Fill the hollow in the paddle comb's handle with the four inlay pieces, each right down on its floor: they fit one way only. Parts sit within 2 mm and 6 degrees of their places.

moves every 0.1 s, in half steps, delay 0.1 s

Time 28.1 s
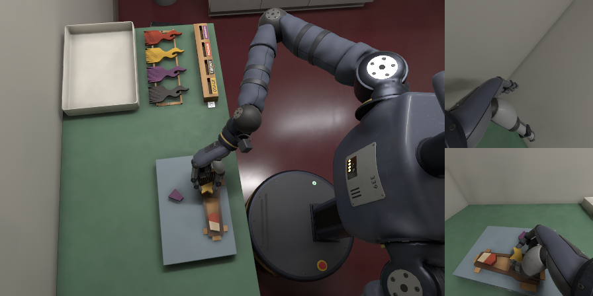C569 R503707295505574433400500492015t515525624i516566625m506545563r490541557l478542551e546673408 L492641210407519530532508594096t515512623i521394624m504394625r487393622l472396602e565709196

R512510477
hold
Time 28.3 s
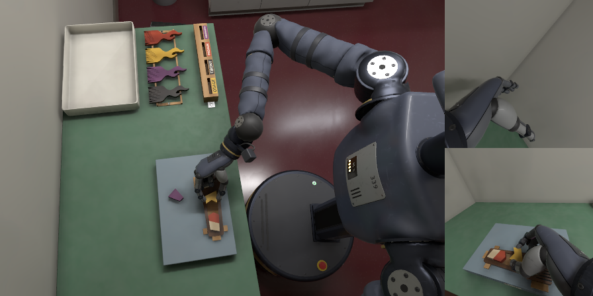C569 R506709290508574433401500488015t515525624i516566625m506545563r490543556l478542551e543674405 L492641210407519530532508594096t515512623i521394624m504394625r487393622l472396602e565709196

hold
hold
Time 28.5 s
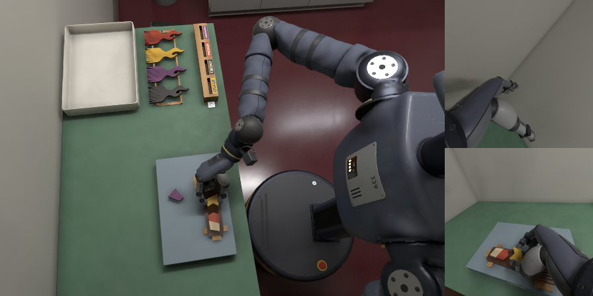C569 R506709289509574433401500487015t515525624i516566625m506545562r490543556l478542551e543675404 L492641210407519530532508594096t515512623i521394624m504394625r487393622l472396602e565709196

R502508494498500506500
R505516487497500509500
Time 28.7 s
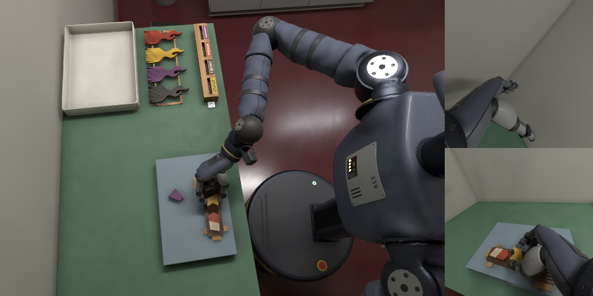C569 R506709289508574433401499487015t515525624i516566625m506545562r490543556l478542551e543675404 L492641210407519530532508594096t515512623i521394624m504394625r487393622l472396602e565709196

R505518487497502508500
R501516490
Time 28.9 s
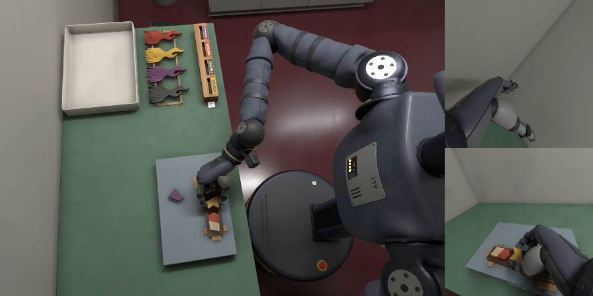C569 R507711287506573432401496487015t515525624i516566625m506545562r490543556l478542551e544677403 L492641210407519530532508594096t515512623i521394624m504394625r487393622l472396602e565709196

R500512494
R501508496
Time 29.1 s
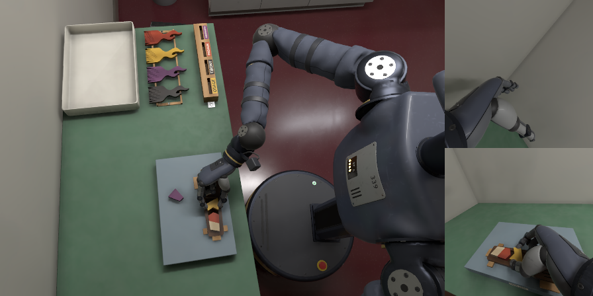C569 R507713286505573432401495488015t515525624i516566625m506545562r490543556l478542551e544680402 L492641210407519530532508594096t515512623i521394624m504394625r487393622l472396602e565709196

R502504494501500496500
R503504492502500494500
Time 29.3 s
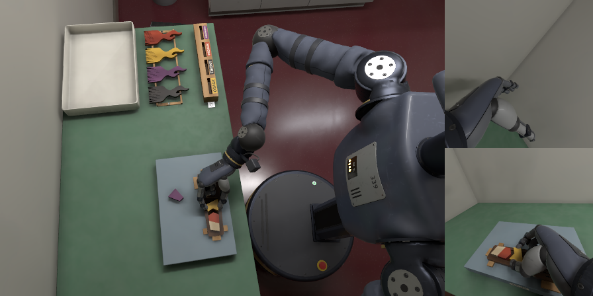C569 R507713286505573432401495488015t515525624i516566625m506545562r490543556l478542551e544680402 L492641210407519530532508594096t515512623i521394624m504394625r487393622l472396602e565709196

R501502490503500492500
R499502489501500492500
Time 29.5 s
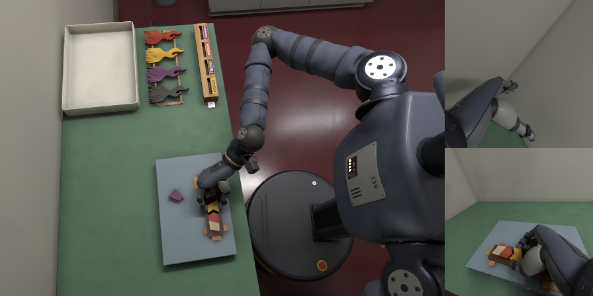C569 R507714285507574433401498488015t515525624i516566625m506545562r490543556l478542551e543680401 L492641210407519530532508594096t515512623i521394624m504394625r487393622l472396602e565709196

R499502491
R500502494
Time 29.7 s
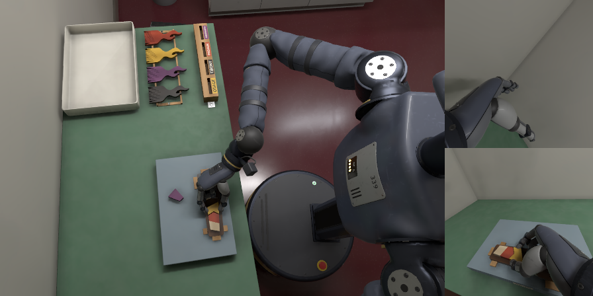C569 R507714284509573433401501488015t516525624i516566625m506545562r490543556l478542551e542680399 L492641210407519530532508594096t515512623i521394624m504394625r487393622l472396602e565709196

hold
R501502498
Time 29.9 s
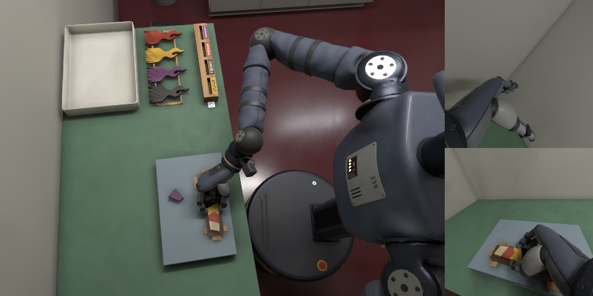C569 R507714283509573433401501488015t516525624i516566625m506545562r490543556l478542551e541680399 L492641210407519530532508594096t515512623i521394624m504394625r487393622l472396602e565709196

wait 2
Rt501508498i501492498
Rt500499500i500499500
Rt500498500i500501500
Rt500498500i500503500
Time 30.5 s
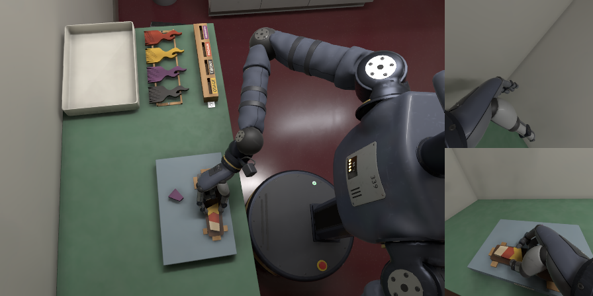C569 R507714283509573433401501488016t516524624i516566625m506545562r490543556l478542551e541680399 L492641210407519530532508594096t515512623i521394624m504394625r487393622l472396602e565709196

Rt500497500i500504500
Rt500493500i500510500m500499503r500499502l500499501
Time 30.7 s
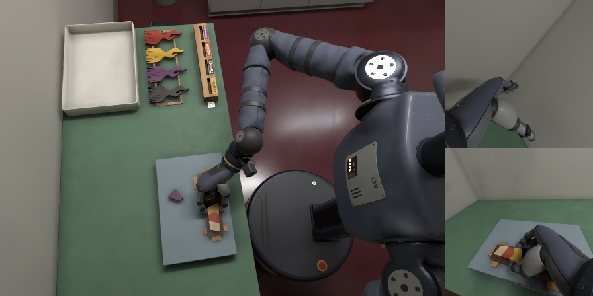C569 R507714283509573433401501488018t516523624i516567625m506545562r490543556l478542551e541680399 L492641210407519530532508594096t515512623i521394624m504394625r487393622l472396602e565709196

Rt500489500i500516500m500499506r500497503l500499504
Ri499514500r500498506l500499503
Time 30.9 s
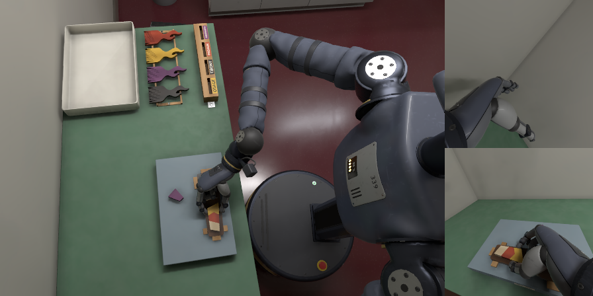C569 R507714283509573433401501488022t516520624i516570625m506545563r490543556l478541551e541680399 L492641210407519530532508594096t515512623i521394624m504394625r487393622l472396602e565709196

R500496500t499495500i499506500m500500506r500499504l501499505
R499476502i499500500m500500505l500500503
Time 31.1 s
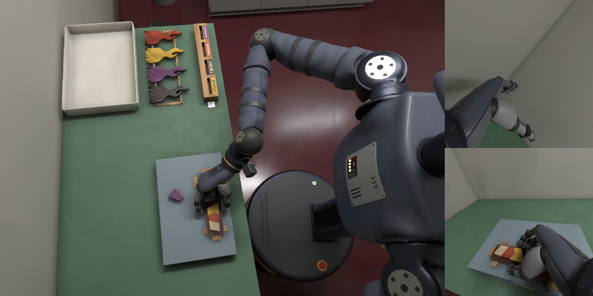C569 R507714283509573433401501488035t516513624i516582625m506544568r490540559l478540554e541680399 L492641210407519530532508594096t515512623i521394624m504394625r487393622l472396602e565709196

R494456504502506501500m500499505r500500502l500500503e487474502
R476452513502528501500i500499500r500500502e483482488
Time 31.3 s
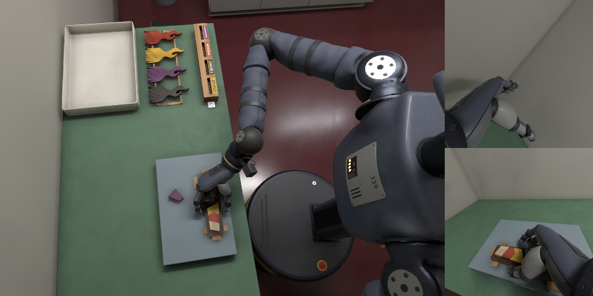C569 R507713283509573433401501488037t515512624i515583625m506544571r490541562l478540557e541680399 L492641210407519530532508594096t515512623i521394624m504394625r487393622l472396602e565709196

R457460521504550499500r500500502
R447476526504562499500m500500501r500500502l501500501
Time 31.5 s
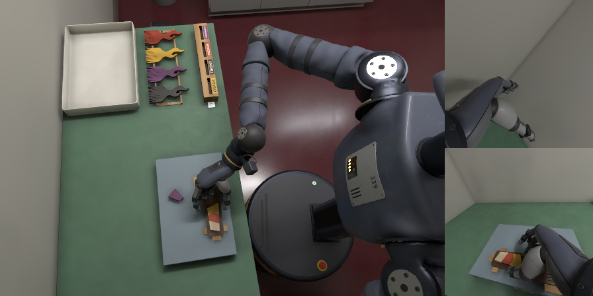C569 R505707285503574433400501496036t515512624i515582625m506543573r490540563l478540558e539677398 L492641210406519530532508594096t515512623i521394624m504394625r487393622l472396602e565709196

R443492529504566499500r500500502
R443504529504568499500r500500502e473516438
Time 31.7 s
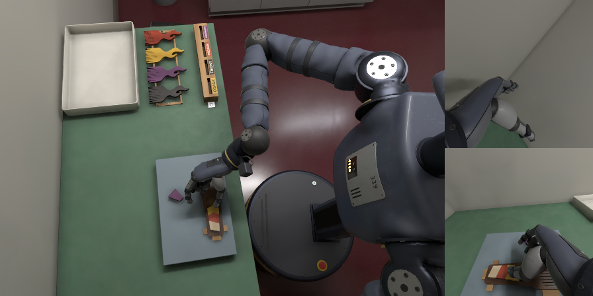C569 R499704287488575435402501518036t515512624i515582625m506543574r490540564l478540558e537678394 L492641210407519530532508594096t515512623i521394624m504394625r487393622l472396602e565709196

R444510527507566498500l500499501e471512435
R455524520504552499500e483518445
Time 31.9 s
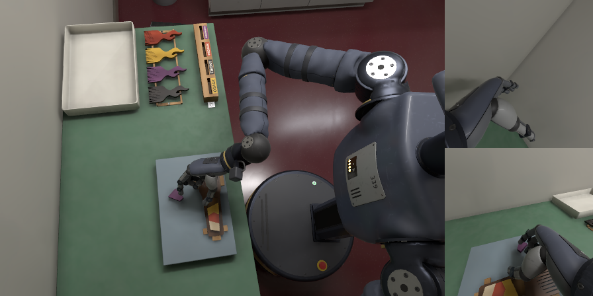C569 R492705291474576441409501542036t515512624i515582625m506543574r490540565l479540559e535680388 L492641210407519530532508594096t515512623i521394624m504394625r487393622l472396602e565709196

R468536512503536499500e493522459
R485530507503520499500
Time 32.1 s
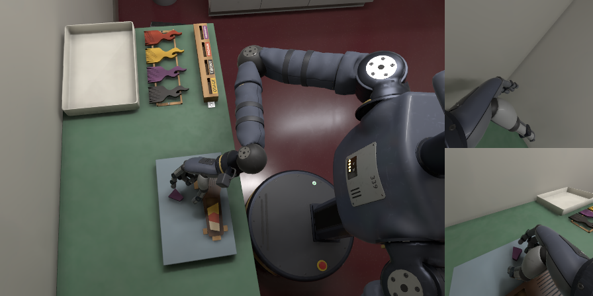C569 R487707293463577448419501559036t515512624i515582625m506543574r490540566l479539559e533682382 L492641210406519530532508594096t515512623i521394624m504394625r487393622l472396602e565709196

hold
hold
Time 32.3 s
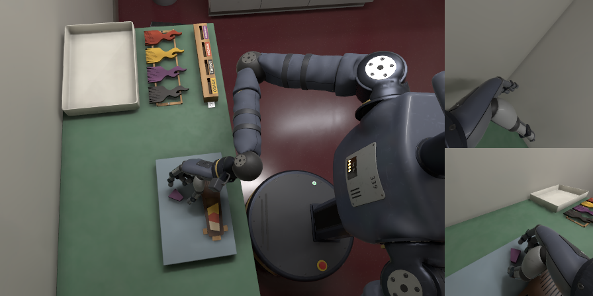C569 R484710294459578452424501565036t515512624i515582625m506543574r490540566l478539559e532684380 L492641210407519530532508594096t515512623i521394624m504394625r487393622l472396602e565709196

R500500500
Rt500503500i500496500
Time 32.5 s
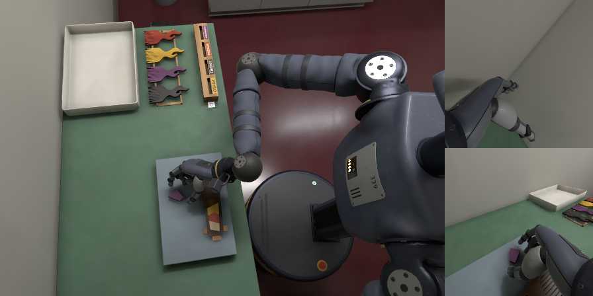C569 R484710295459578453425500566036t515512624i515582625m506543574r490540566l478539559e532684380 L492641210407519530532508594096t515512623i521394624m504394625r487393622l472396602e565709196

R492508497t500505500i500495500
R489516496i500495500
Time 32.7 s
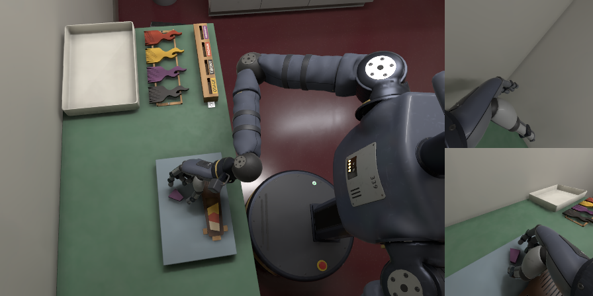C569 R484711294459578453425500566034t515513624i515580625m506543574r490540566l478539559e532684380 L492641210407519530532508594096t515512623i521394624m504394625r487393622l472396602e565709196

R491522497t500504500i500495500
R494520498t500504500i500495500
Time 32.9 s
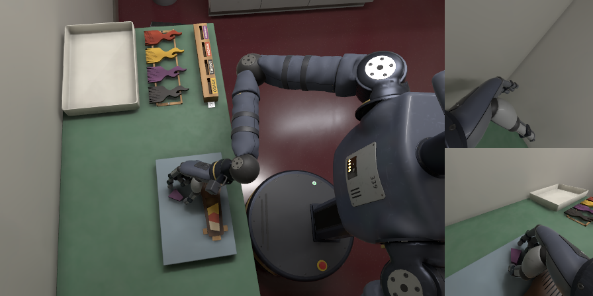C569 R483713294459578453425500566029t515516624i515577625m506543574r490540566l478539559e532685379 L492641210407519530532508594096t515512623i521394624m504394625r487393622l472396602e565709196

R498516499t500504500i500495500
R500510500t500504500i500495500
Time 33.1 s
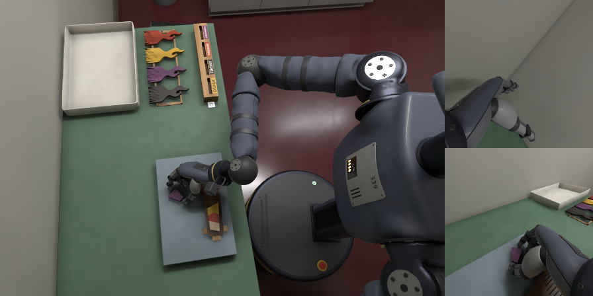C569 R482715294459578453425500566025t515518624i515574625m506543574r490540566l478539559e533686379 L492641210407519530532508594096t515512623i521394624m504394625r487393622l472396602e565709196

Rt500504500i500496500
Rt500504500i500495500
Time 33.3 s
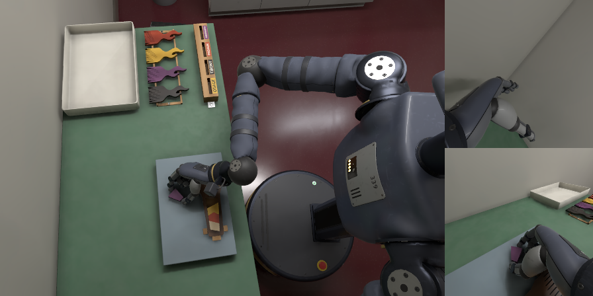C569 R482716294459578453425500566022t515520624i515571625m506543574r490540566l478539559e533686379 L492641210407519530532508594096t515512623i521394624m504394625r487393622l472396602e565709196

R500500500t500504500i500495500
Rt500501500i500499500
Rt501506499i501494499m500500499r500500499l500500499
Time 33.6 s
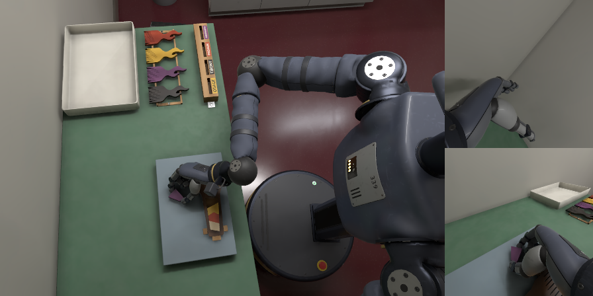C569 R482716294459578453425500566019t515522625i515569626m506543574r490540566l478539559e533686379 L492641210407519530532508594096t515512623i521394624m504394625r487393622l472396602e565709196

Rt501513497i502488497m500500497r500500497l501500497
R500498500t501517496i502483495
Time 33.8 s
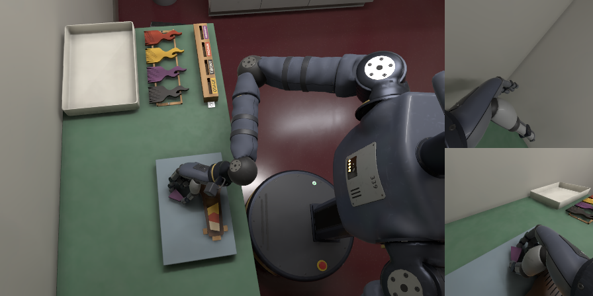C569 R482716294459578453425500566018t515523624i515569626m506543574r490540565l478539559e533686379 L492641210407519530532508594096t515512623i521394624m504394625r487393622l472396602e565709196

R502480501500498500500m500500497r500500497l501501497
R508460501499492502500t501518496i502483495m500500497r500500497l501500498e494478511
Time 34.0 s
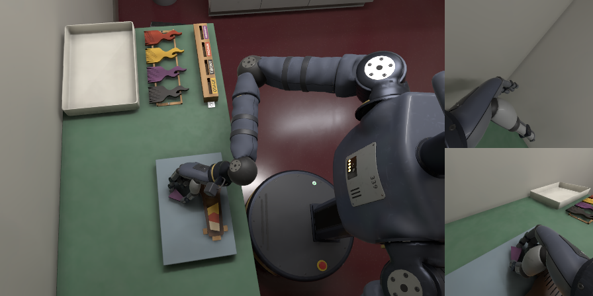C569 R482715294459578453425500566017t515524624i515568625m506543572r490540563l479539557e533686379 L492641210407519530532508594096t515512623i521394624m504394625r487393622l472396602e565709196

R525458502500474500500m500500497l500500498e502470543
R543468504500452500500m500500497r500500497l500500498e517468569
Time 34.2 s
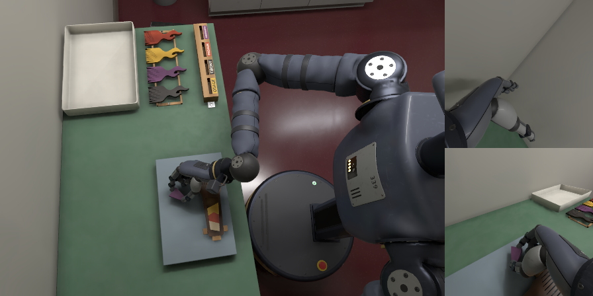C569 R484710294461578451422500562017t515524624i515568625m507543570r490540561l479540555e533684380 L492641210407519530532508594096t515512623i521394624m504394625r487393622l472396602e565709196

R553482505500440500500m500500497l500500498e530472584
R555492506500436500500m500500497r500501497l500501498e537472583
